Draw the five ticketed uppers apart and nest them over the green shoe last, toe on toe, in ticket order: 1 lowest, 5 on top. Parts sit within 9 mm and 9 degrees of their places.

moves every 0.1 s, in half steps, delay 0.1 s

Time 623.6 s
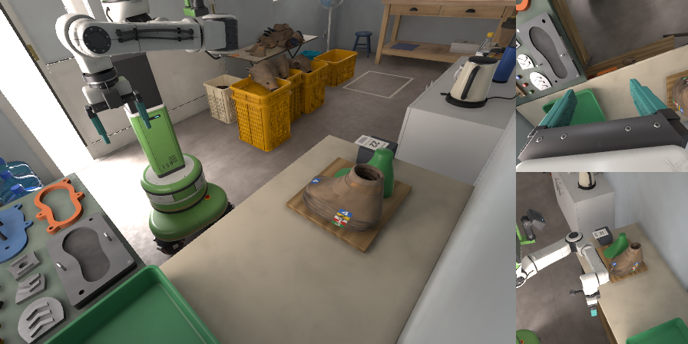C540 R408584397500600500580500560094e470541449

hold
B501500500
B504500501
R500500500 B508500502
B511501504
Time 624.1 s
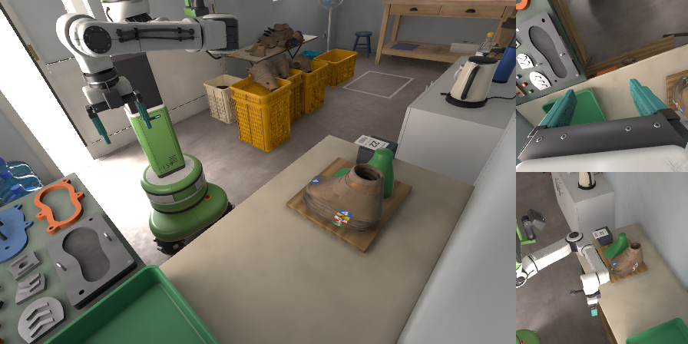C540 R409584396500600500580500560094e471541449

B515501505
B519501505
B522501506
B525501507
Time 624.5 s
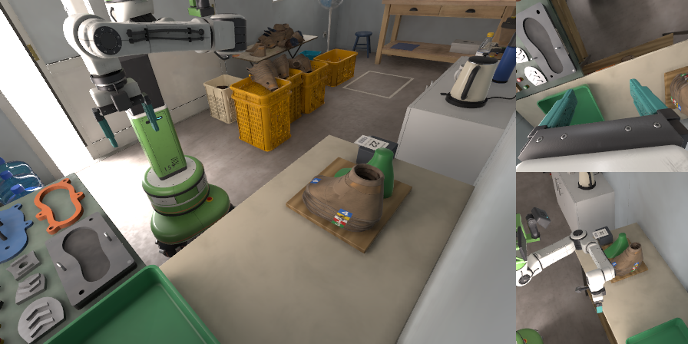C540 R416584392500600500579500561094e476541446

B528502508
B530502509
B532502510
B535502510
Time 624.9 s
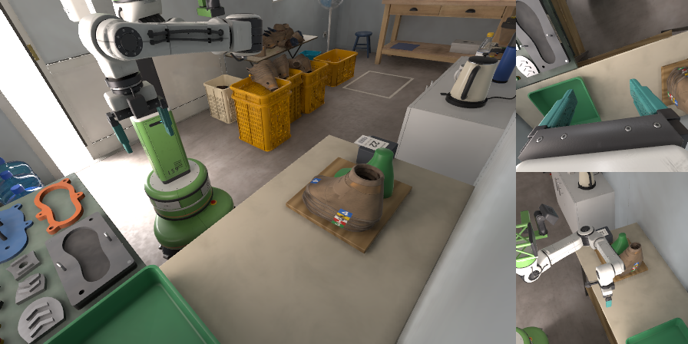C540 R429584384500600500578500563094e487541440

B537502511
B537502511
B538502511
B539502511
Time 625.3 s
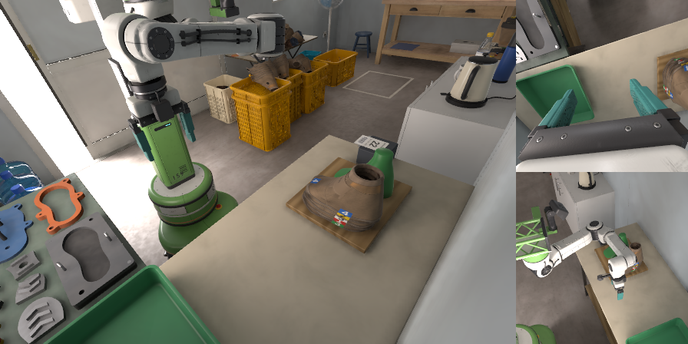C540 R445584375500600500575500566094e501541433

B539502512
B538502512
B538502511
B537502510
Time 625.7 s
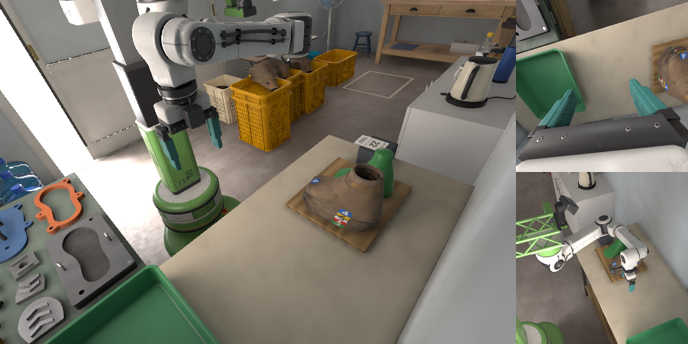C540 R463584366500600500573500568094e517541425

B535502510
B533502510
B532502509
B529501509
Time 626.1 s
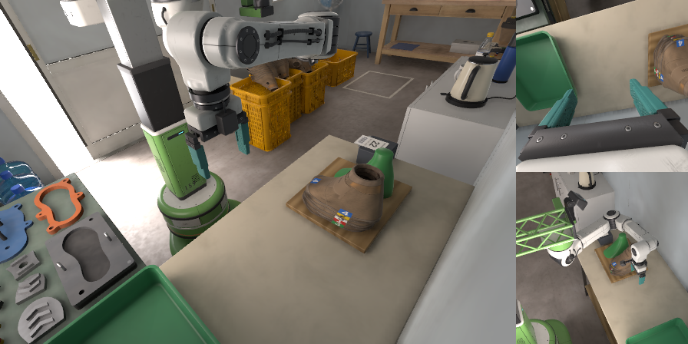C540 R479584358500600500571500571094e531541419

B526501508
B523501507
B520501506
B517501505
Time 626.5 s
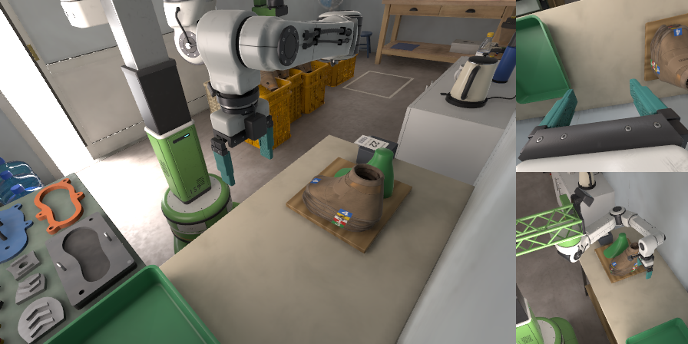C540 R491584352500600500569500572094e542541415

B513501503
B509501502
B505500502
hold
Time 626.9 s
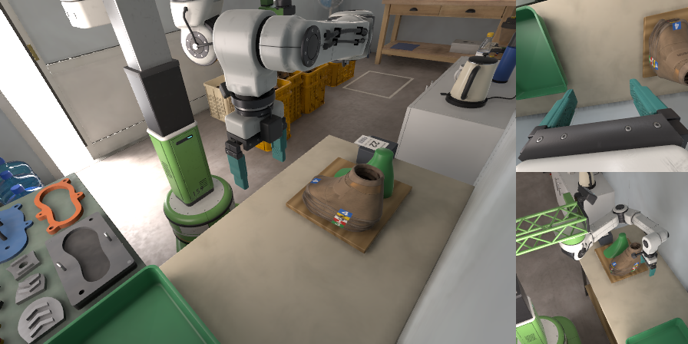C540 R496584350500600500569500573094e547541412

hold
hold
hold
R510478506500500500460e506474515
R523462515500500500460e509450531
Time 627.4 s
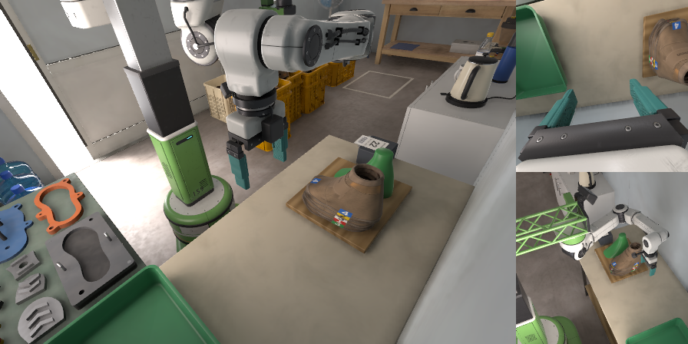C540 R496584350500600500568500573094e548541412

R543474527500500500460e516464553
R562502538500500500460e520498569
R575528545500500500460e523522583
R578544547500500500460
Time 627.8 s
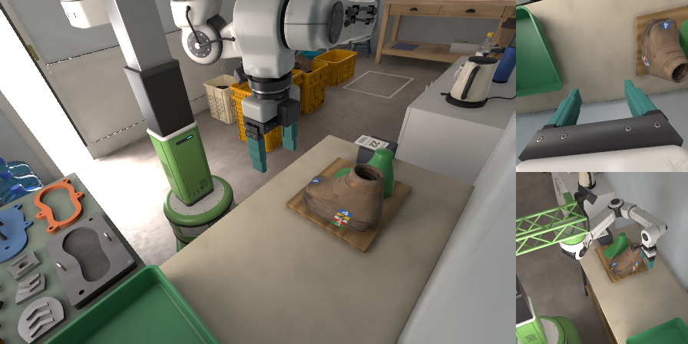C540 R505580355500600500569500573072e551535422

R581554548500500500460
R581556548500500500460
R581554548e502566578
R581552548
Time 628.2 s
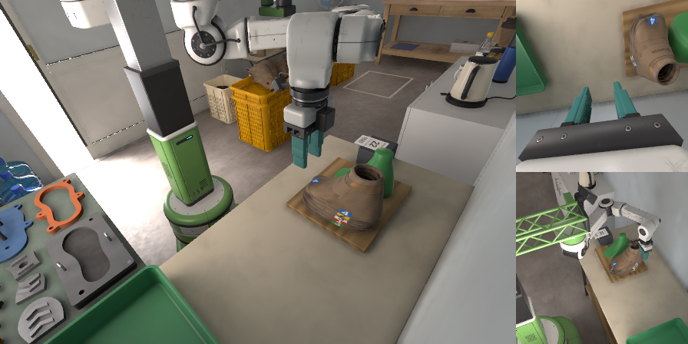C540 R522590365499600500569501573036e554544441

R581554548
R581554548
R580554546
R581552548e488522556
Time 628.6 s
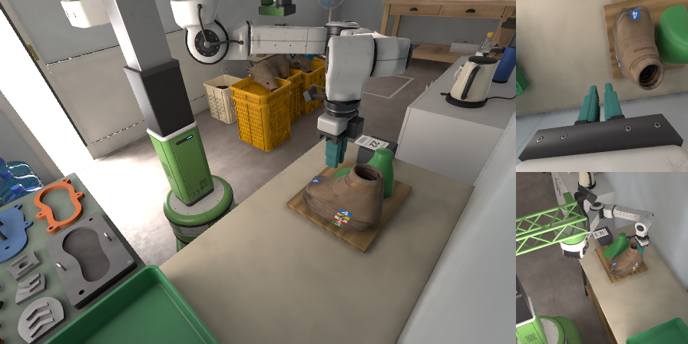C540 R539602375499600500569501573014e553555456

R579552549e487518554
R579552549e486520548
R578552545e487520536
R571550542e489516531
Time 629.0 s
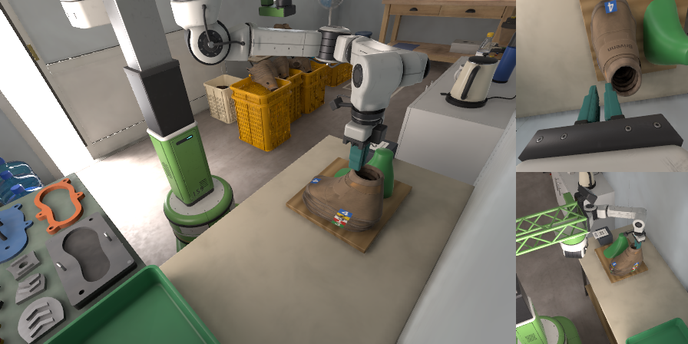C540 R557613385499600500569501573014e550560468

R551538530e491516518
R527528518e494514510
R509514504
hold
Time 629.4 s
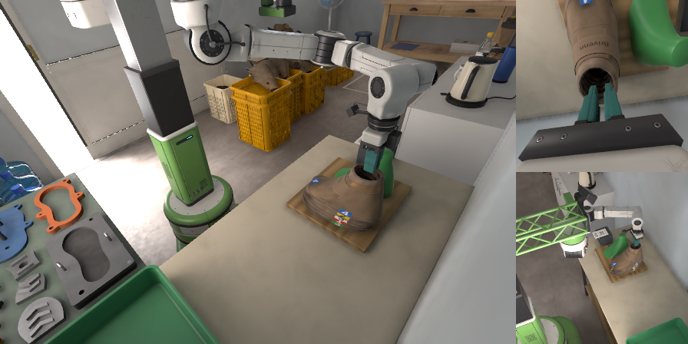C540 R568622392499600500569501573014e548563472

R500500500
hold
R497498499
R495490498
R489486497
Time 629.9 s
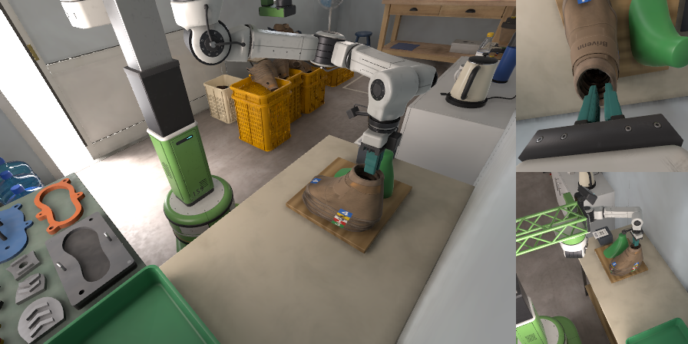C540 R568623392500600500569500573014e548564473

R489492497
R489504497
hold
hold
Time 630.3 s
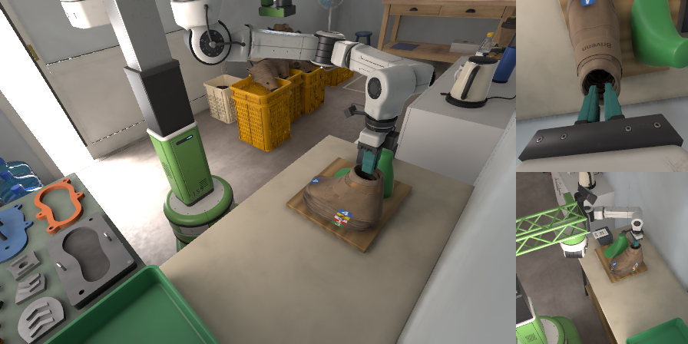C540 R566622391500600500569500573014e548563472

hold
R499516498502500499538
R499530498
R497526499
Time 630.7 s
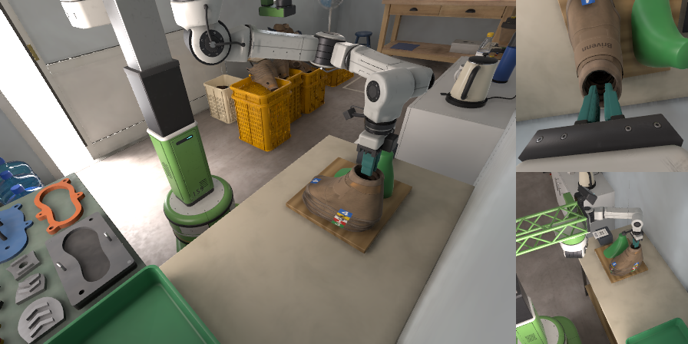C540 R566624391500600500569500573014e548564472

R498514501500498500500
hold
R500500500
R500496500
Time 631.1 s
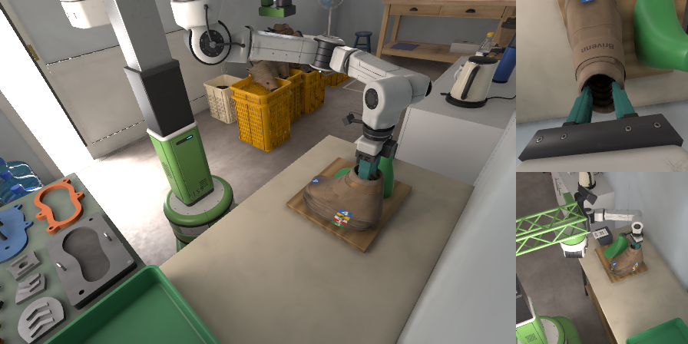C540 R565627391500600501568500573041e548566472

R500496500
R500494500
hold
R500494500
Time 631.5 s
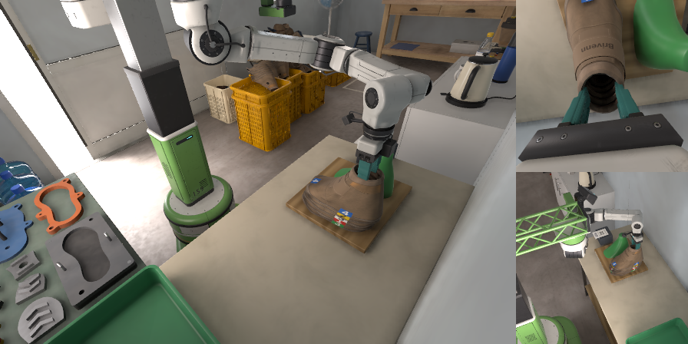C540 R566627391500600500568500573046e548566472

hold
R500494500
R498492501
R498490501
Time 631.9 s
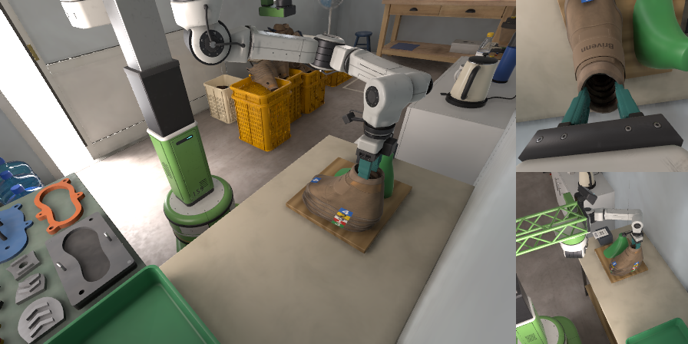C540 R566626391500600500568500573046e548566472

R500490500
R500492500
hold
hold
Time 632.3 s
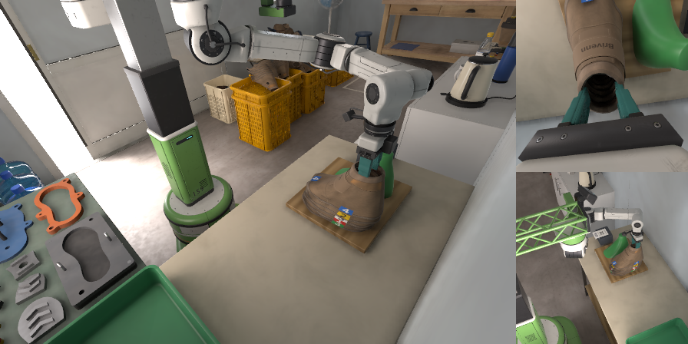C540 R566624391500600500568500573046e548565472

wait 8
R500472500e504482503
R500442500e508462503
R500414500e510450502
R499402498e509452500
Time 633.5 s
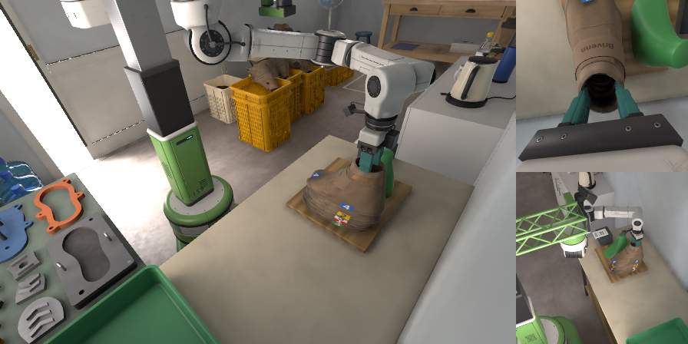C540 R566618391500600500568500573046e549561472

R497396486e510466481
R493402470e512484462
R490428442e516488435
R486458417499500498500e516496417
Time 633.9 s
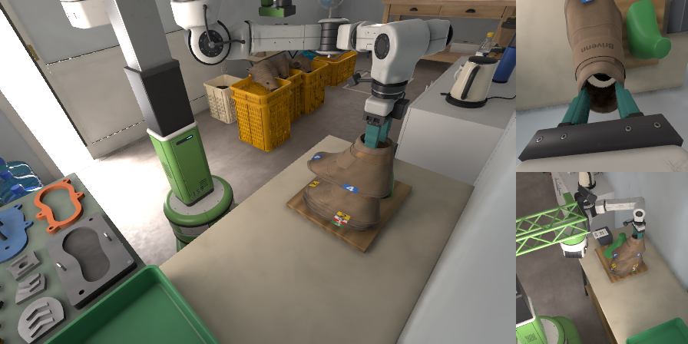C540 R565598388500600500568500573046e551554468

R482484399498502496500e513496408
R482500395e509482405
R482514396498502496500e506464411
R483530403e500480417
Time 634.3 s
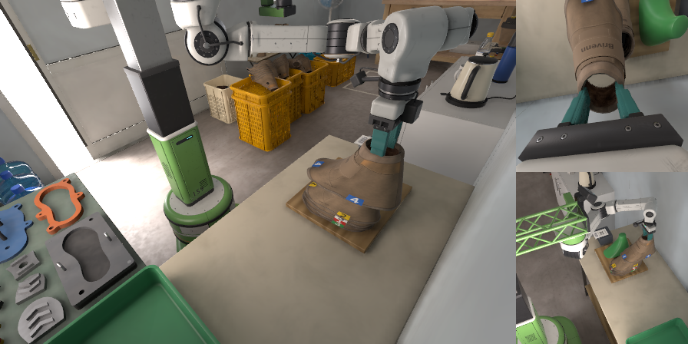C540 R562593369501600500569499573046e554552449

R487558423e495514437
R489584445497500499500e492540454
R493598461e491552469
R496602466e488554472
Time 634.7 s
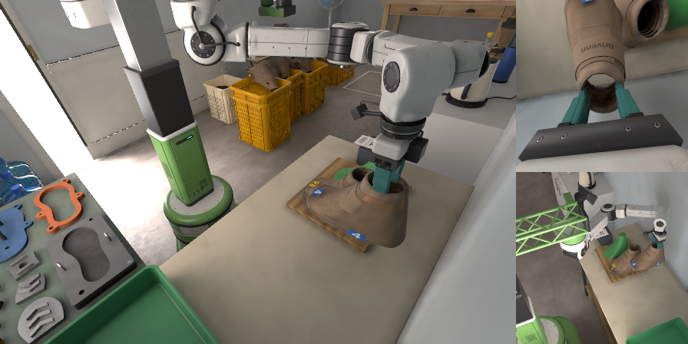C540 R559604352503600499569499572046e553553435

R495604469e483562468
R492602468
R492602468499500498500
R494598471
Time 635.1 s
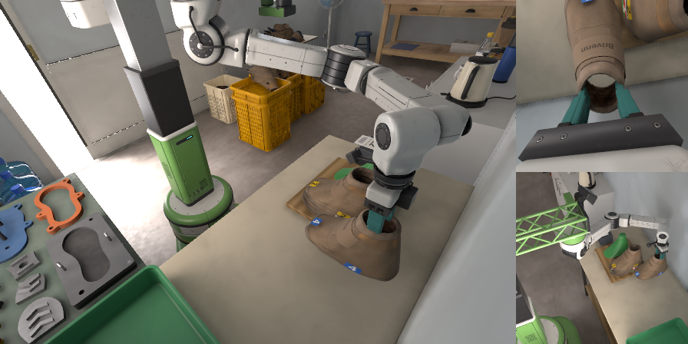C540 R558626344503600498569499572046e550565428

R497582481
R499560494
R500538500
R498524501
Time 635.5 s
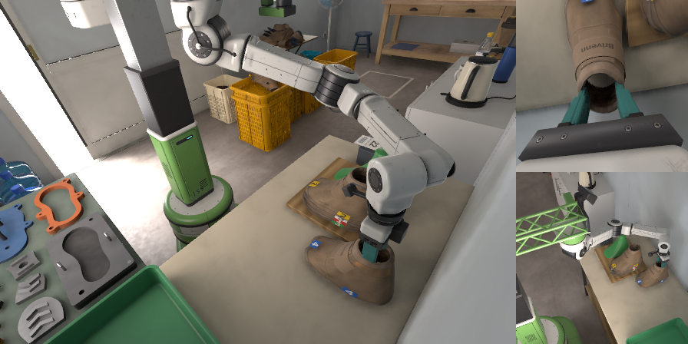C540 R557644340503600498569499572046e546574423

R500510500
hold
hold
R500498500500500500490
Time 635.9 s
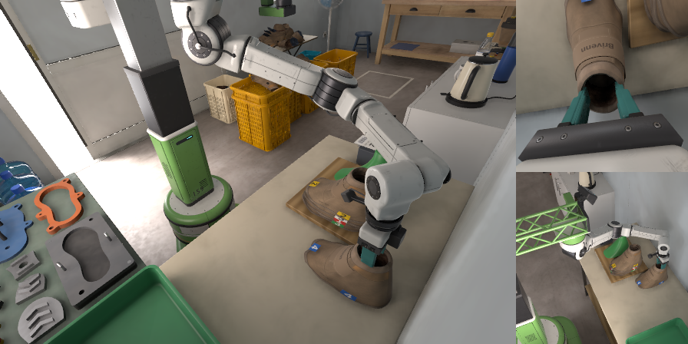C540 R557647340503600498569499572046e545576423

R500496500500500500490
R500496500500500500490e503492501
R498494501
R500494500
R500490500500500500476
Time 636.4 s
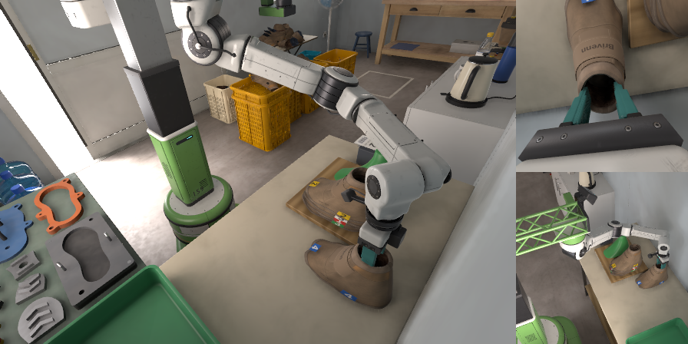C540 R557647340503600498569499572038e545575423

R499470503
R501450511
R505446536
R509454565e521480566
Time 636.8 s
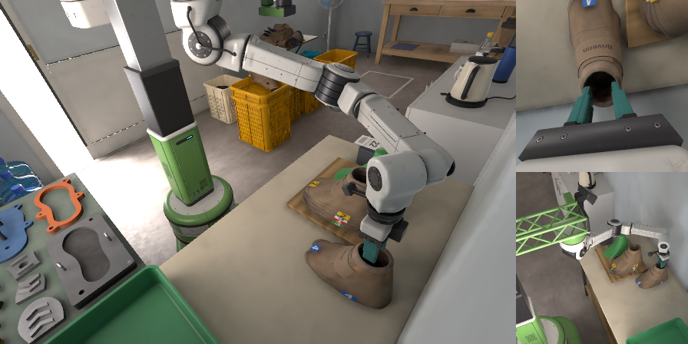C540 R557641341503600498569499572030e546573424

R514460587e520482586
R514466596501500502500e514486592
R514466601502500504500e508488593
R514466601505500504500e503486593
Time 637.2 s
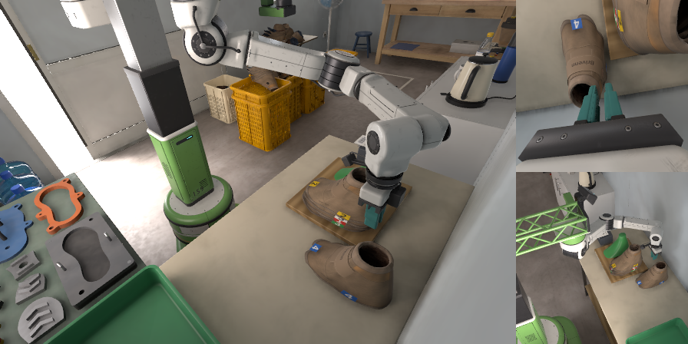C540 R560632358503600498569500573014e550569441

R514470601e498488591
R514472601502498504500e492486594
R514476596
R511484587
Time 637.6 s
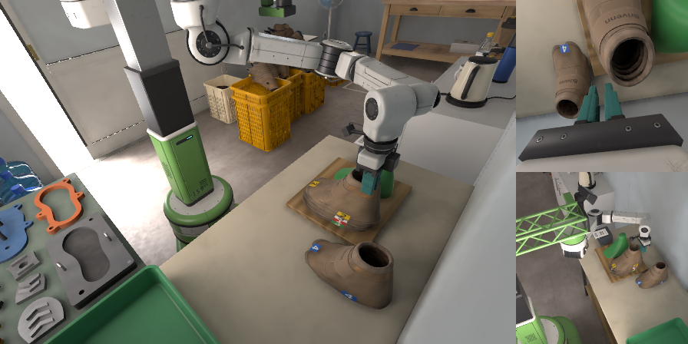C540 R563625379501600499568500573014e550567461

R507502557503500501500
R504514529
R502514508
hold
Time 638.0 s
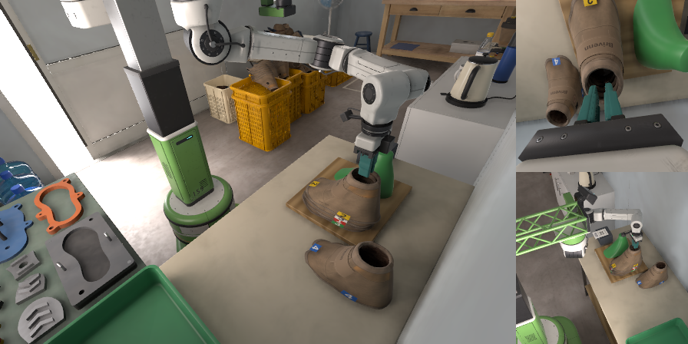C540 R564625392500600500568500573014e547567473

R500500500
hold
R500502500500500500538
R500516500
R500528500
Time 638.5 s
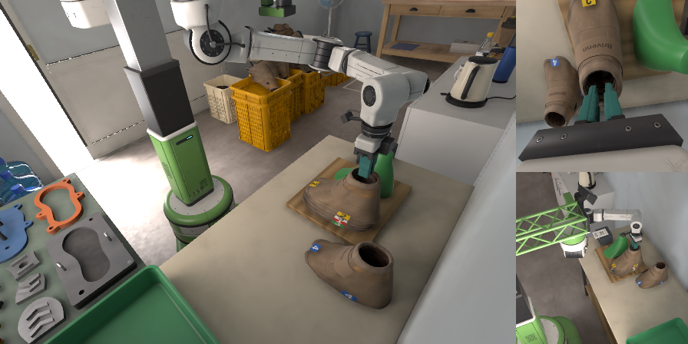C540 R565626392500600500568500573014e547567473

R501524502500502500500
R500514500
R500504500
hold
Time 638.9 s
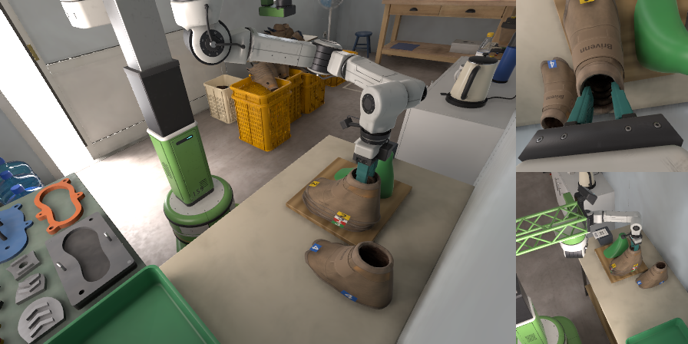C540 R565631392500600500569500573038e546570473

R500496500
hold
R500494500
hold
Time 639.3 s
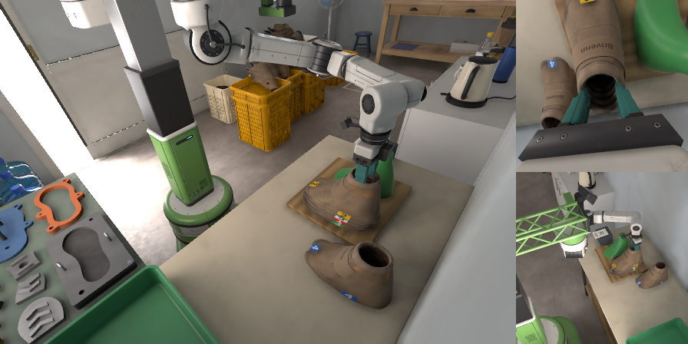C540 R565631392500600500569500573046e546570473

R498496501
R498496501
R500494500
R500492500
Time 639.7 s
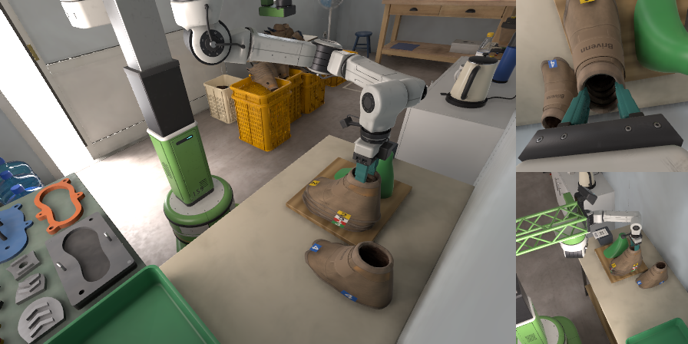C540 R565630392500600500569500573046e546569473

R500490500
R498490501
R500492500
R500496500
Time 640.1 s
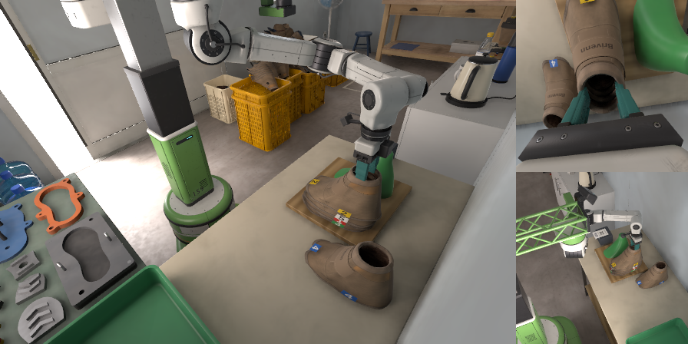C540 R565628392500600500569500573046e546569473

hold
hold
R500474500
R500444500e508468503
R500414500e513448503
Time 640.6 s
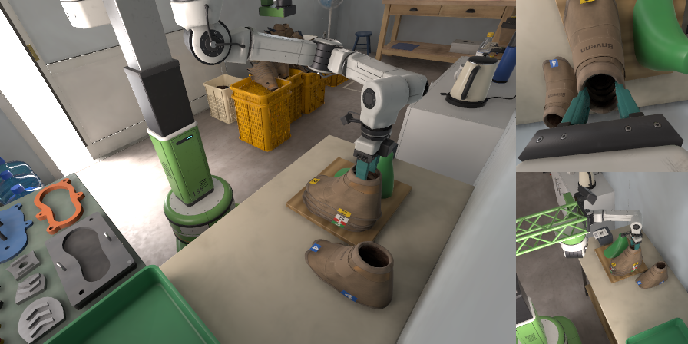C540 R565626392500600500569500573046e547568473

R498400501e512446498
R490394498e511444499
R478398498e508460494
R454414494e505482493
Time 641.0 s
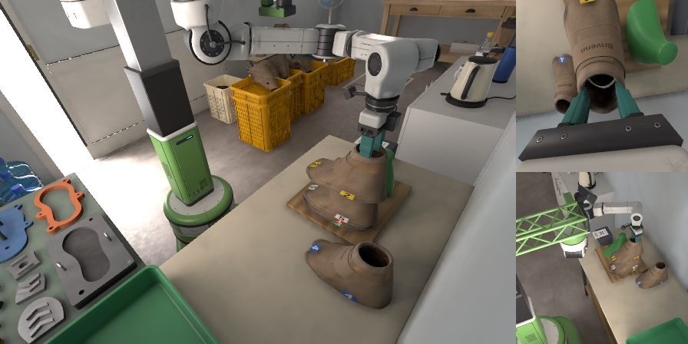C540 R564606392500600500569500573046e549557473

R428438492e504498487
R410476491500500500500e503504492
R402510490e503502492
R402532490499500498500e503498492
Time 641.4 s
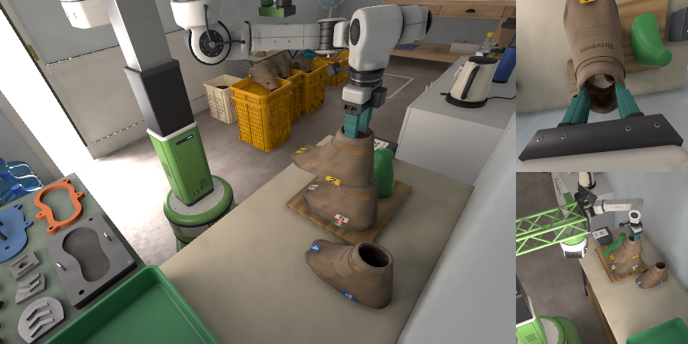C540 R551593391501600500569500573047e550555471

R405544491e503504485
R417562491499502498500e503506485
R431578493e502512483
R443588494e499532480
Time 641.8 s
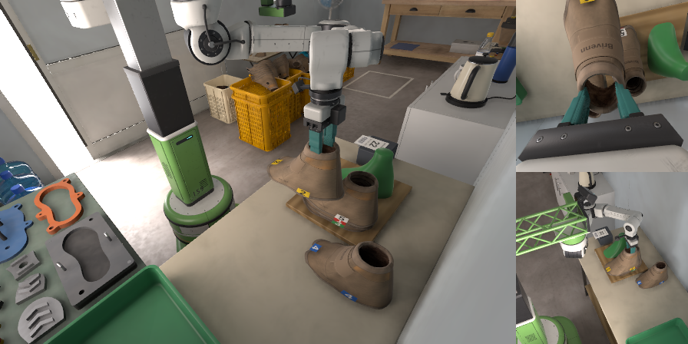C540 R531603389503600499569499572047e551555468

R445592494e495552482
R447592494e492560480
R448592495e489560479
R448592495499500498500e487562480
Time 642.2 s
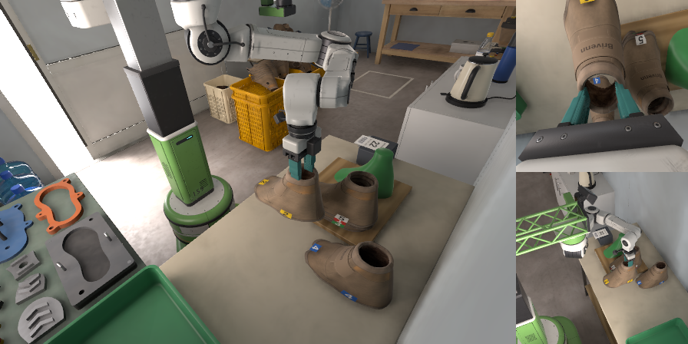C540 R519622388503600499569499572047e550564464

R451588496e485558479
R464574496e486548487
R481556498e488534495
R493538499e493520499
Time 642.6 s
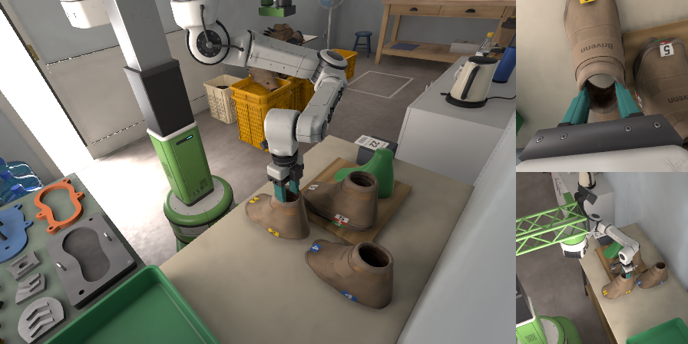C540 R510641387504600498569499572047e547576460

R498522501
R500510500
hold
hold
